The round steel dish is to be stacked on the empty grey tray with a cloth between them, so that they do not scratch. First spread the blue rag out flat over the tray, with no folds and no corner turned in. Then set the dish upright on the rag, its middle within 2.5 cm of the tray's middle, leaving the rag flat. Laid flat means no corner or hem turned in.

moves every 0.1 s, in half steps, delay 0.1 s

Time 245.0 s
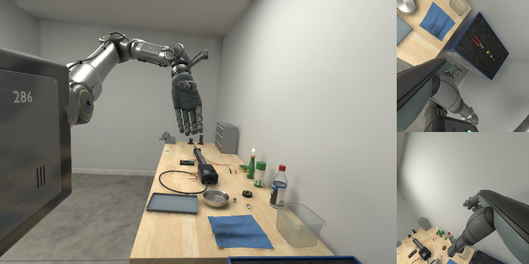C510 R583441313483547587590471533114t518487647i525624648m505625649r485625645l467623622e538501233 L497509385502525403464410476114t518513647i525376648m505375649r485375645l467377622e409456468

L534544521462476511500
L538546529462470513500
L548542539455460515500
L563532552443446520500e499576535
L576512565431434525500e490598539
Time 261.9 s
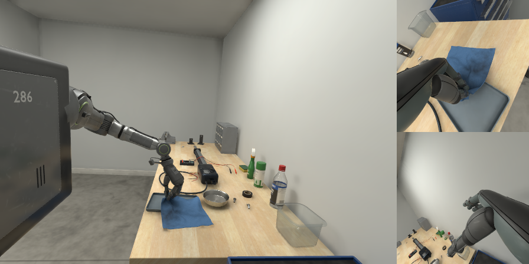C510 R583441313483547587590471533114t518487647i525624648m505625649r485625645l467623622e538501233 L467628488478597510412475540000t517452648i526439650m505442649r485442645l467440630e383532477

L388500549505500512500
L402506542506500510500
L421512535
L449516522503500505500
L472516511t505466484
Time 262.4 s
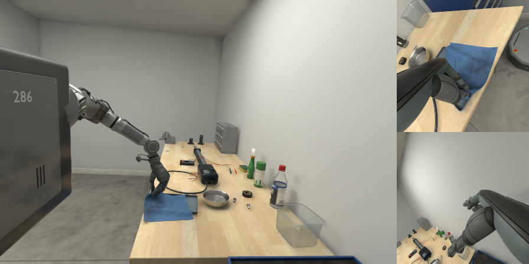C510 R583441313483547587590471533114t518487647i525624648m505625649r485625645l467623622e538501233 L447630497472595513414469540000t517452648i526439650m505442649r485442645l467440630e378522476

Lt503476489i498514494m500503497r500496500l499496500
L496504499t501495497i499496500m500492500r500492500l499492500
Lt501509500i500489499m500488500r500487500l500485500
Lt501513501i500486500m500485501r500491499l501490500
Lt500513502i500489499m500490501r500491500l500492500
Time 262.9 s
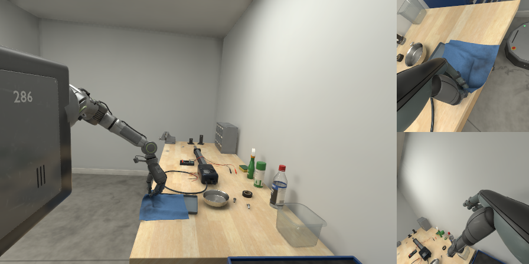C510 R583441313483547587590471533114t518487647i525624648m505625649r485625645l467623622e538501233 L445632498471595513414468540006t518456647i525432649m505432648r485432645l467428630e377524476

Lt500505501i500496500m500496501r500494500l500496500
hold
Li500501500
hold
hold
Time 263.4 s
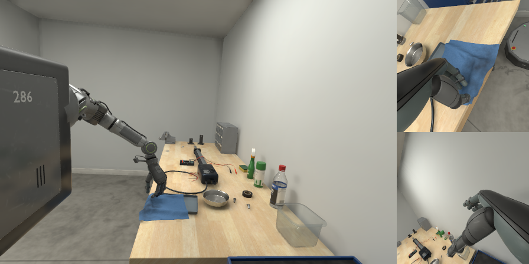C510 R583441313483547587590471533114t518487647i525624648m505625649r485625645l467623622e538501233 L445632498471595513414468540021t518464648i525425649m505425650r485425644l467423630e377524476

hold
L496496499t500499499i500501500
L496486499t500503499i500497500m500497499r500497500l501496500
L498474499t500507500i500493500m500493500r500493500l501493500
L502456501501498498500m500494500
L505444503501494496500
L513446512500486492500
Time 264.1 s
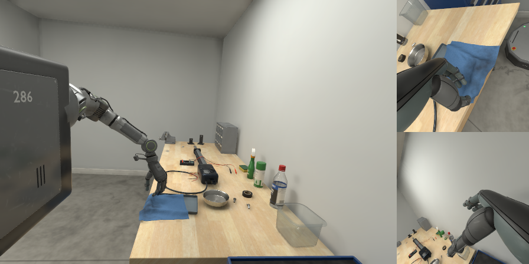C510 R583441313483547587590471533114t518487647i525624648m505625649r485625645l467623622e538501233 L446626499472595513413469538033t518470648i525418649m505419649r485418645l468416630e379516477

L524458521500476485500
L534474530501468480500
L540484535502462476500
L544490538501460473500
L546494537501458473500
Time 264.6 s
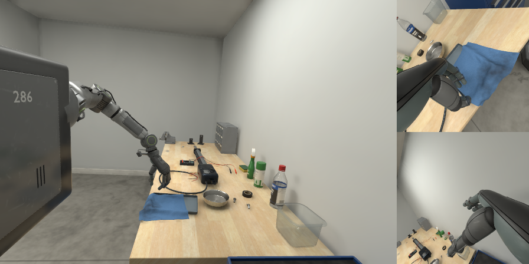C510 R583441313483547587590471533114t518487647i525624648m505625649r485625645l467623622e538501233 L454622505483598508403482517034t518470648i525418649m505419649r485418645l468416630e381510478

L546494537503458472500
L548494537503458472500
L546494537503458472500
L546496537503456474500
L544496536503458474500
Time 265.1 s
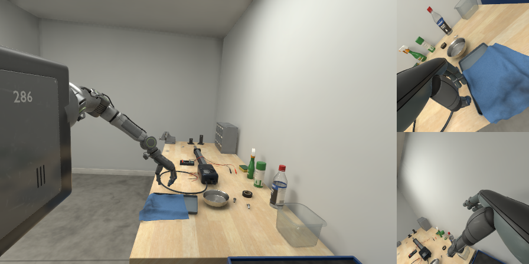C510 R583441312483547587590471533114t518487647i525624648m505625649r485625645l467623622e538501233 L463621512497600507400497491034t518470648i525418649m505419649r485418645l468416630e379516477

L545496534503460474500
L539496531502464476500
L535496526502468478500
L531496525503470480500
L529496522503472482500
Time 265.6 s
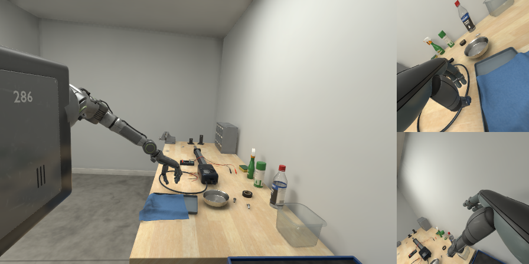C510 R583441313483547587590471533114t518487647i525624648m505625649r485625645l467623622e538501233 L472621519510599508407512467034t518470648i525418649m505419649r485418645l468416630e377524476

L530496520503474482500
L530496520503474482500
L526496517502476484500
L523496516502478486500
L514494510
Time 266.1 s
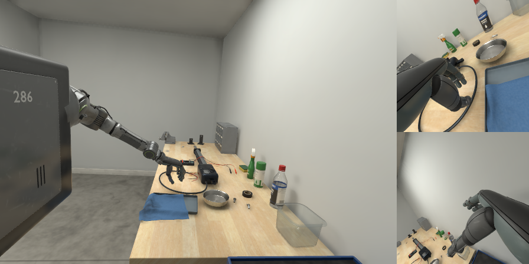C510 R583441313483547587590471533114t518487647i525624648m505625649r485625645l467623622e538501233 L478621523519597512415522451034t518470648i525418649m505419649r485418645l468416630e378532475

L507494504502492494500
hold
hold
hold
hold
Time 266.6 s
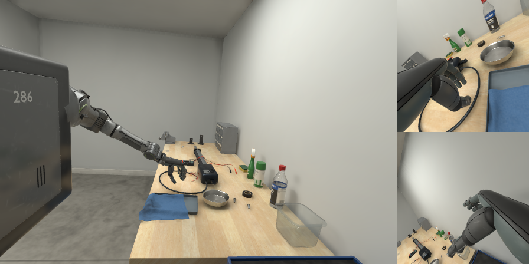C510 R583441313483547587590471533114t518487647i525624648m505625649r485625645l467623622e538501233 L479621524521597513418525449034t518470648i525418649m505419649r485418645l468416630e378533475

hold
hold
hold
L495494495
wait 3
L504498476503500497500
L509498457504500493500
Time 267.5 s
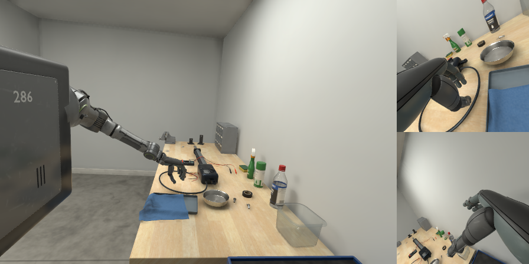C510 R583441313483547587590471533114t518487647i525624648m505625649r485625645l467623622e538501233 L479621524521597513418525449034t518470648i525418649m505419649r485418645l468416630e378533475

L517498436506500491500
L523496419507500487500
L529496406508500486500
L533498391511500482500
L538498378512500478500
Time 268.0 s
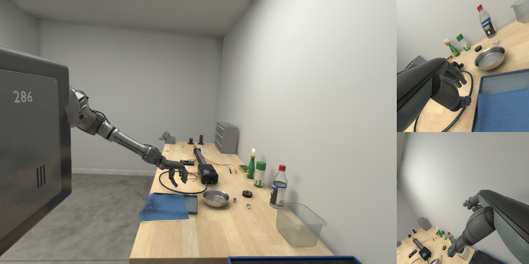C510 R583441313483547587590471533114t518487647i525624648m505625649r485625645l467623622e538501233 L484621511527595517420532450034t518470648i525418649m505419649r485418645l468416630e374539472

L543498367512500476500
L547498361512500476500
L547502361514500477500
L546508365514500479500
L538524378511500482500
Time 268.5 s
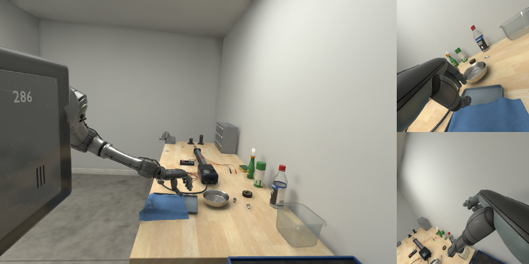C510 R583441313483547587590471533114t518487647i525624648m505625649r485625645l467623622e538501233 L495622483542587527427550454034t518470648i525418649m505419649r485418645l468416630e370564458

L527546396
L516560422
L510564447
L504556470
L500546484
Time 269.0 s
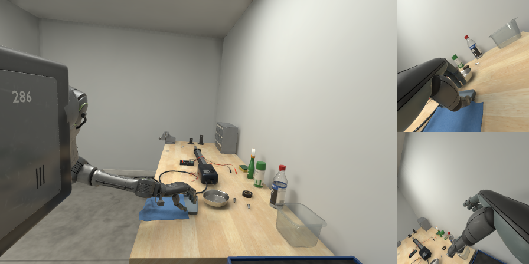C510 R583441312483547587590471533114t518487647i525624648m505625649r485625645l467623622e538501233 L499631469546584530429555455034t518470648i525418649m505419649r485418645l468416630e371586439

L499530487
L499516481
L501504471
L502502461
L503500457
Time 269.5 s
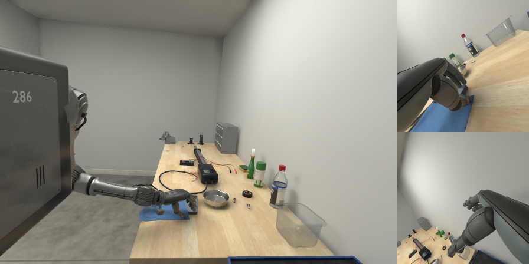C510 R583441313483547587590471533114t518487647i525624648m505625649r485625645l467623622e538501233 L499636465546584529429555455031t518468648i525418649m505419649r485418645l468416630e371591434

L502500459t500503500
L502494468t500504500
L502482478t500505501
L500462485
L498440491
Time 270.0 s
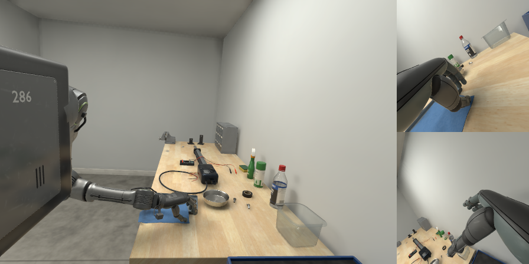C510 R583441312483547587590471533114t518487647i525624648m505625649r485625645l467623622e538501233 L500635459546584529429554455035t517471648i525418649m505419649r485418645l468416630e371593430

L495430503t500499500
L490432524500498500500t500498500
L479446555498496501500
L470464589497494503500
L464480613497492503500
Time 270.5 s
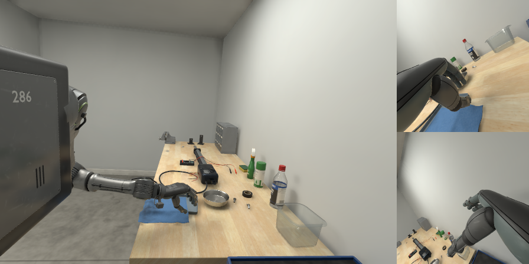C510 R583441312483547587590471533114t518487647i525624648m505625649r485625645l467623622e538501233 L498623465545585529429553454034t518471648i525418649m505419649r485418645l468416630e369582444

L460488628499490504500
L457490633499490504500
L456490635499490504500
L455490633499490504500
L455490633499490504500
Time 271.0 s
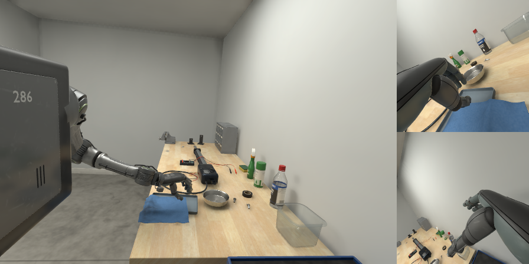C510 R583441313483547587590471533114t518487647i525624648m505625649r485625645l467623622e538501233 L490622492541586530431550448034t518470648i525418649m505419649r485418645l468416630e368559460

L455490633499490504500
L457492633497490503500
L461492618497490503500
L467492593499492504500
L477492562
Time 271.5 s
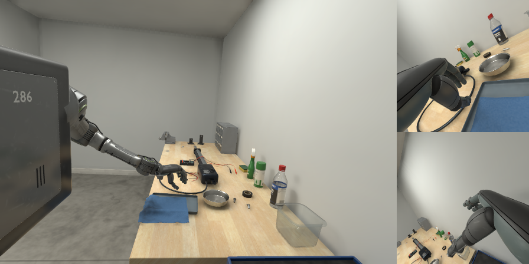C510 R583441313483547587590471533114t518487647i525624648m505625649r485625645l467623622e538501233 L482621516537588530433547443034t518470648i525418649m505419649r485418645l468416630e371545468

L485494533501496502500
hold
L495496503
hold
hold
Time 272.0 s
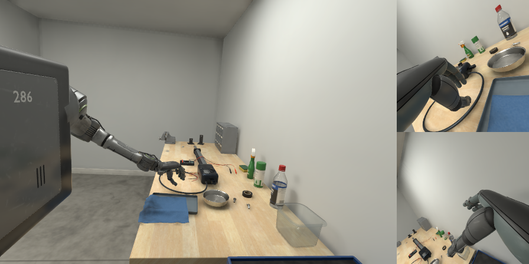C510 R583441312483547587590471533114t518487647i525624648m505625649r485625645l467623622e538501233 L480621521535588531433547442034t518470648i525418649m505419649r485418645l468416630e371544469

hold
hold
L499498498
L498498499
hold
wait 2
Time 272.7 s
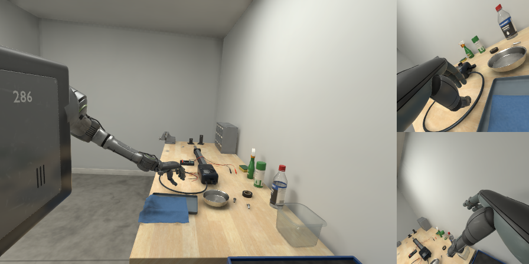C510 R583441313483547587590471533114t518487647i525624648m505625649r485625645l467623622e538501233 L480621521535588531433547442034t518470648i525418649m505419649r485418645l468416630e372544469

L506502491501490498500
L512510485501480498500
L524518473502468499500
L531524469502458499500
L534530464502452499500
L537532462502450499500
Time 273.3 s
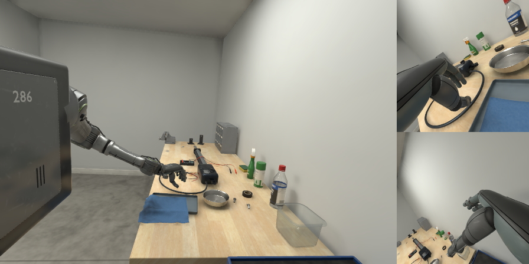C510 R583441313483547587590471533114t518487647i525624648m505625649r485625645l467623622e538501233 L485625518529587539447549430034t518470648i525418649m505419649r485418645l468416630e376559464

L537532462502450499500
L534532465502454499500
L524534471502466501500
L515536481502478501500
L507534489
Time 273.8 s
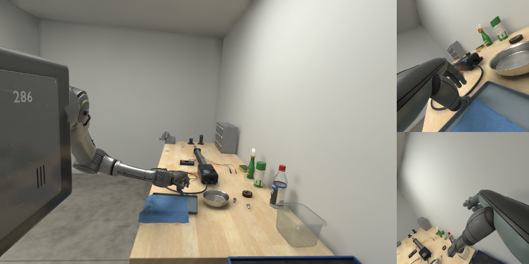C510 R583441313483547587590471533114t518487647i525624648m505625649r485625645l467623622e538501233 L490632512518587546469550419034t518470648i525418649m505419649r485418645l468416630e388580453

L502528494
L507518498
L513508497
L519504497
L523502498t501503500
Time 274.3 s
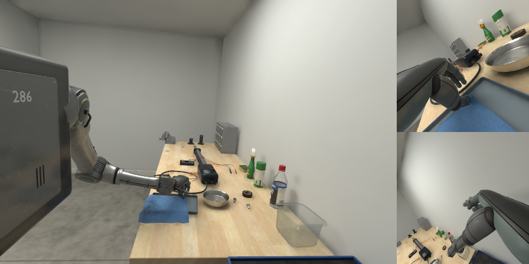C510 R582440312483547587590471533114t518487647i525624648m505625649r485625645l467623622e538501233 L492636512517587547470550419031t516468648i525418649m505419649r485418645l468416630e391585450

Lt502504500
hold
Lt502505501
Lt503506501
hold
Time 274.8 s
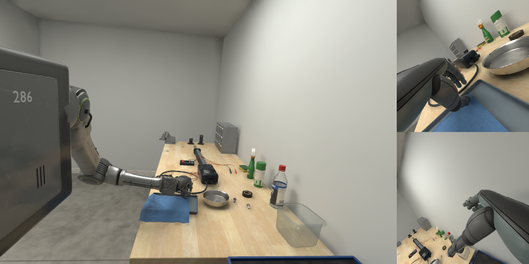C510 R583441313483547587590471533114t518487647i525624648m505625649r485625645l467623622e538501233 L494636512517587547470550419031t517468647i525418649m505419649r485418645l468416630e393585450

Lt503506502
Lt502507502
L502500499
L509502498
L517502498t502508501
L528502497
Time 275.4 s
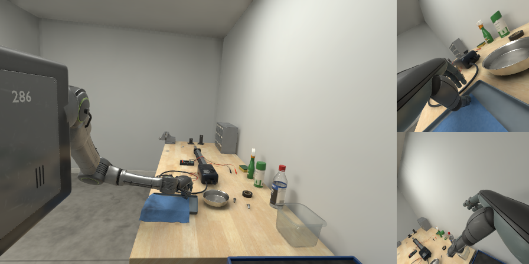C510 R582440312483547587590471533114t518487647i525624648m505625649r485625645l467623622e538501233 L496635512517587547470550419033t518469648i525418649m505419649r485418645l468416630e394586450

L536502497t502508501
L536502495
L530500496
L519490497
L509478498
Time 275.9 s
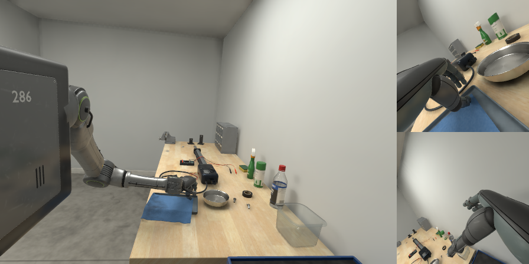C510 R583441312483547587590471533114t518487647i525624648m505625649r485625645l467623622e538501233 L502635511517587547470550419034t518471648i525418649m505419649r485418645l468416630e400588449

L504454499
L503436497t500502501
L508428486502502499500t499496500
L520436472502504499500t498494499
L537454452502506499500
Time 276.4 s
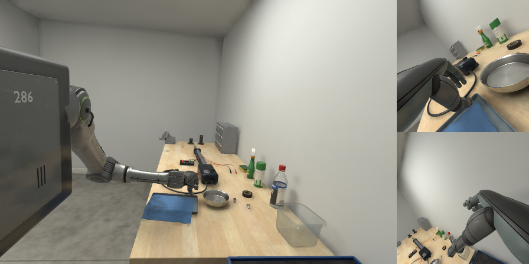C510 R583440313483547587590471533114t518487647i525624648m505625649r485625645l467623622e538501233 L504625510518586547470551419036t519473649i525418649m505419649r485418645l468416630e400584453

L554472436502508499500
L564484422504510499500
L569490419504510499500
L569492417505510497500
L565492420505510497500
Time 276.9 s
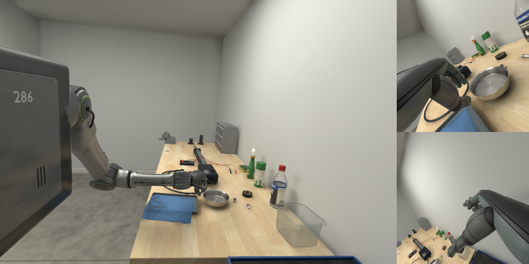C510 R583441313483547587590471533114t518487647i525624648m505625649r485625645l467623622e538501233 L518621495522585548465553423034t518470648i525418649m505419649r485418645l468416630e408592445

L553494433505508497500
L538496450502506499500
L522496471
hold
hold
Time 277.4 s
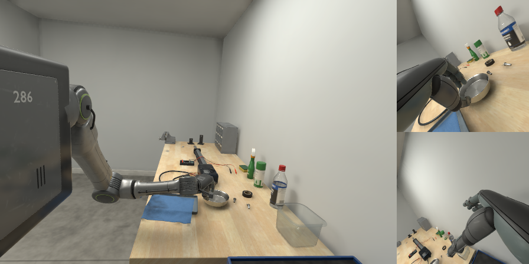C510 R583441312483547587590471533114t518487647i525624648m505625649r485625645l467623622e538501233 L524621487524584549463554425034t518470648i525418649m505419649r485418645l468416630e414598438

hold
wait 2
L499506498
L500518500
L501536502
L503550505
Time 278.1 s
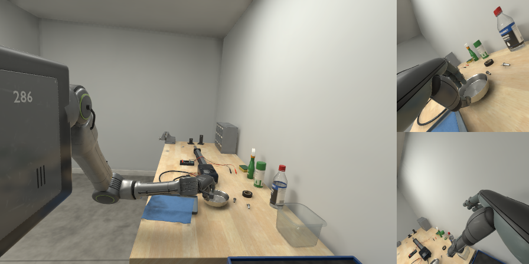C510 R583441312483547587590471533114t518487647i525624648m505625649r485625645l467623622e538501233 L524623487524584549463554425034t518470648i525418649m505419649r485418645l468416630e414599437

L504554507
L504552507
L504542509
L504534509
L502526507
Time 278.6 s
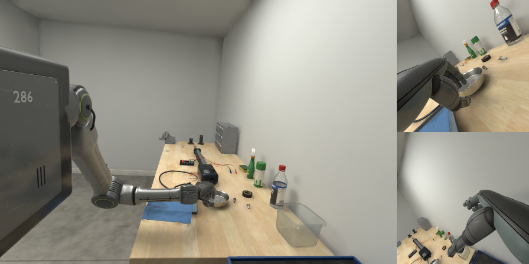C510 R583441313483547587590471533114t518487647i525624648m505625649r485625645l467623622e538501233 L526633489524584549463554425034t518470648i525418649m505419649r485418645l468416630e416601434

L501516504
L499508502
hold
L498500499
Lt500498500i500501500m500502500l500501500
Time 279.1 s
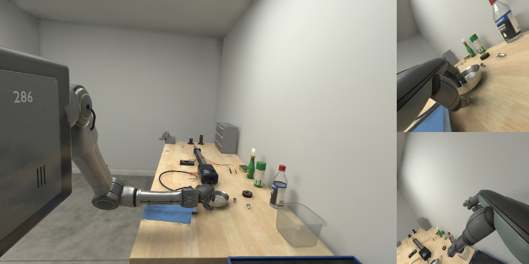C510 R583441312483547587590471533114t518487647i525624648m505625649r485625645l467623622e538501233 L526636490524584549463554425033t518470648i525418649m505419649r485417645l468416630e417601433

Lt500495500i500505500m500505500l500505500
Lm500505500
Lt500495500i500505500m500505500l500505500
Lt500496500i500505500m500505500l500505500
Lt500496500i500505500m500505500l500505500
Lt500496500i500505500m500506500l500506500
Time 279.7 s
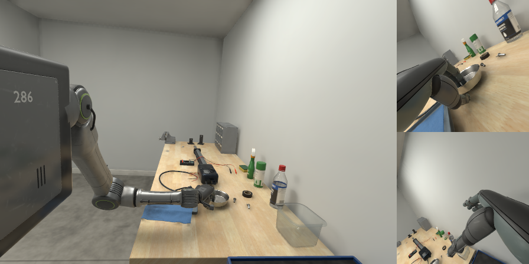C510 R583441313483547587590471533114t518487647i525624648m505625649r485625645l467623622e538501233 L526636491524584549463554425018t518463648i525426649m505427649r485417645l467424630e417601433

Lt500496500i500505500m500501500l500506500
Lt500496500i500505500m500500499l500506500
Lt500496500i500501500l500506500
Lt500496500l500506500
Lt500496500
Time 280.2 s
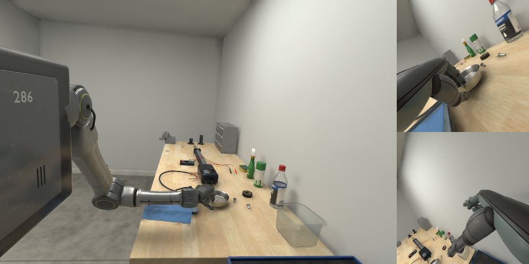C510 R583441313483547587590471533114t518487647i525624648m505625649r485625645l467623622e538501233 L526636491524584549463554425010t518457648i525430650m504427649r485417645l467434630e417601433

Lt500496500
Lt500496500
Lt500496500
Lt500494497i500506498m500503499l500496500
Lt501484493i499512496m501506498r500502500
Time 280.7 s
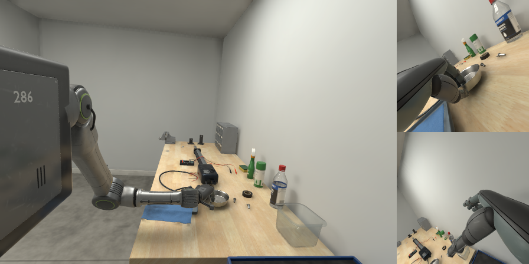C510 R583441313483547587590471533114t518487647i525624648m505625649r485625645l467623622e538501233 L526636491524584549463554425004t518451648i525430650m504427649r485417645l467436630e417601433

Lt503475487i499517493m501509496r500504499
L499494498t504473486i499517493m501508496r500504499
L499484498502500499500t504475487i499517493r500504499
L499468498504500499500
L497446495508498500500
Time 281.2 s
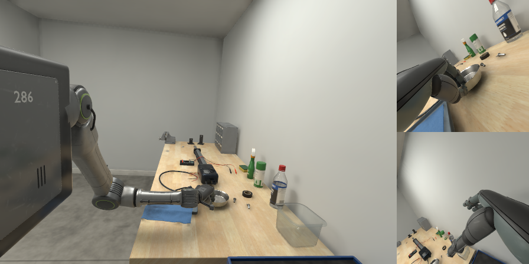C510 R583441313483547587590471533114t518487647i525624648m505625649r485625645l467623622e538501233 L526636491524584549463555425000t519446645i526432649m505429648r485420644l467433630e416601433

L497428495510498501500
L497416495513496499500
L499414496513496499500t503477488i498519492
L499422496511496499500
L499438496508498500500
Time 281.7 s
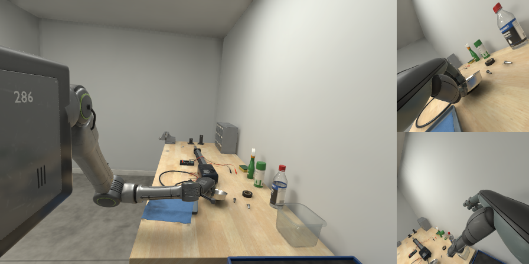C510 R583441313483547587590471533114t518487647i525624648m505625649r485625645l467623622e538501233 L526622491523581555464559428000t519445645i525430649m505430648r485421644l467433630e417599436

L499460496506498500500t502478489i499521491
hold
L499488498
hold
L499494498502500499500
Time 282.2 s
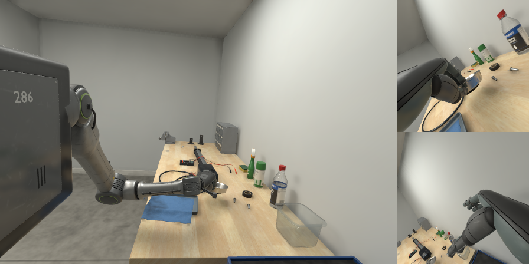C510 R583441313483547587590471533114t518487647i525624648m505625649r485625645l467623622e538501233 L526616491522579557465561429000t520445645i526431649m506430648r485420644l467433630e418598437

hold
hold
L481496495502504499500
L463496492504510499500
L431498488505518497500
L403500483505524497500
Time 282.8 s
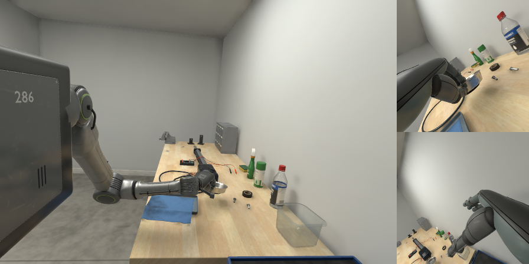C510 R583441313483547587590471533114t518487647i525624648m505625649r485625645l467623622e538501233 L522616490525578557462562431000t520445645i526431649m506430648r485420644l467433630e411598439

L381502479505528495500
L370504476505532495500
L365504477505534495500
L365504477505536495500
L365504477505536495500
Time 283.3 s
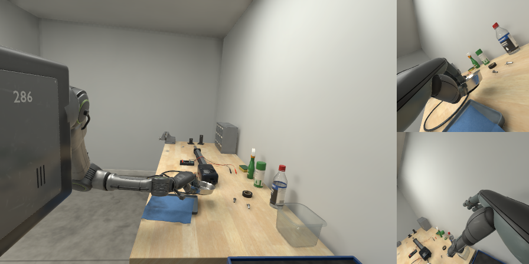C510 R582440313483547587590471533114t518487647i525624648m505625649r485625645l467623622e538501233 L499618486539576553451565443000t520445645i526431649m506430648r485420644l467433630e378586444

L365506477503534495500t501479490i497521491r501503499
L367506478503534497500
L374506477503532497500
L395504481503528497500
R497498495 L421502485502520499500
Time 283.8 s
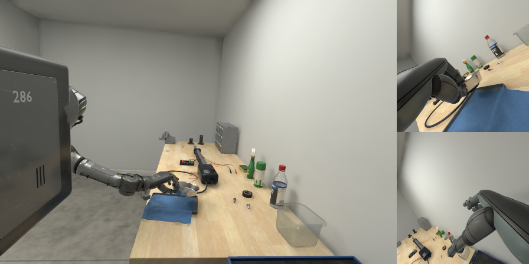C510 R582440313483547587590471533114t518487647i525624648m505625649r485625645l467623622e538501233 L473619481552573544440568457000t518445645i524431649m505430648r486422644l467433630e352565446

L451500489502512499500
hold
hold
hold
hold
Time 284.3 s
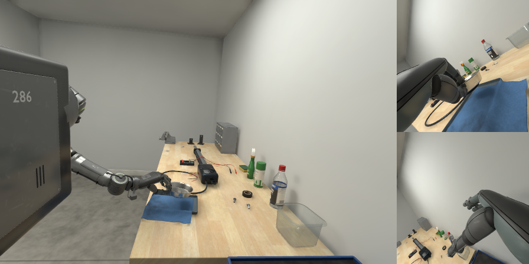C510 R583441313483547587590471533114t518487647i525624648m505625649r485625645l467623622e538501233 L469619481554573542439568460000t518445645i524431649m505430648r486422644l467433630e347560446

hold
L492504498
L488514497
L481532495
L474544495
L472550495
